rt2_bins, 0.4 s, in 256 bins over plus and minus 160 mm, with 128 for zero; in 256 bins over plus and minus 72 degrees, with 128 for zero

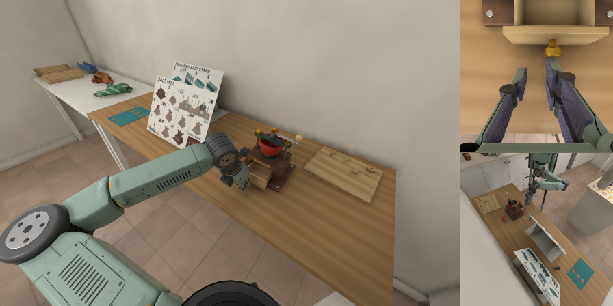R 651 -37 44, 33 -25 -91, -60 -80 0, 25. Base. Camera 241 1 537, 76 0 -64, 1 -100 0

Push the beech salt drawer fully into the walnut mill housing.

0 146 114 128 128 128 128 202 128 128 128
